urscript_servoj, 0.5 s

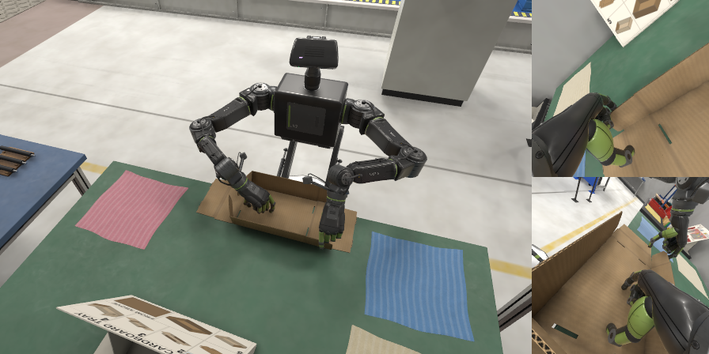R joints 85 32 -76 81 110 -72 -44, 513 -64 13, 0 1 -100, -1 100 1, 47, tips 15 5 119, 15 90 121, 6 44 74, -10 40 66, -22 39 59. L joints 93 42 -82 94 63 -79 55, 586 192 47, 0 0 -100, -100 -4 0, 43, tips 15 -7 120, 15 -87 121, 6 -43 74, -10 -40 66, -22 -39 60. Torso joints 237. Base. Camera 1233 220 1014, -64 -23 -73, -32 95 -2
servoj([1.4913, 0.5591, -1.3351, 1.4116, 1.9132, -1.2649, -0.7732]) # right
rq_move(131) # right
set_thumb([0.015, 0.005, 0.119]) # right
set_index([0.015, 0.090, 0.121]) # right
set_middle([0.006, 0.044, 0.074]) # right
set_ring([-0.010, 0.040, 0.066]) # right
set_little([-0.022, 0.039, 0.059]) # right
servoj([1.6196, 0.7340, -1.4225, 1.6394, 1.0921, -1.3713, 0.9607]) # left
rq_move(140) # left
set_thumb([0.015, -0.007, 0.120]) # left
set_index([0.015, -0.087, 0.121]) # left
set_middle([0.006, -0.043, 0.074]) # left
set_ring([-0.010, -0.040, 0.066]) # left
set_little([-0.022, -0.039, 0.060]) # left
set_torso([0.237])
set_base([0.000, 0.000, 0.0000])

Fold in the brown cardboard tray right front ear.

servoj([1.4796, 0.5589, -1.3452, 1.4097, 1.9040, -1.2620, -0.7754]) # right
rq_move(177) # right
set_thumb([0.016, 0.010, 0.118]) # right
set_index([0.016, 0.085, 0.122]) # right
set_middle([0.006, 0.044, 0.075]) # right
set_ring([-0.010, 0.040, 0.065]) # right
set_little([-0.021, 0.039, 0.059]) # right
servoj([1.6260, 0.7679, -1.4130, 1.7323, 1.0860, -1.4294, 1.0423]) # left
rq_move(139) # left
set_thumb([0.015, -0.006, 0.119]) # left
set_middle([0.007, -0.043, 0.075]) # left
set_little([-0.021, -0.039, 0.060]) # left
set_base([0.000, 0.000, 0.0001])
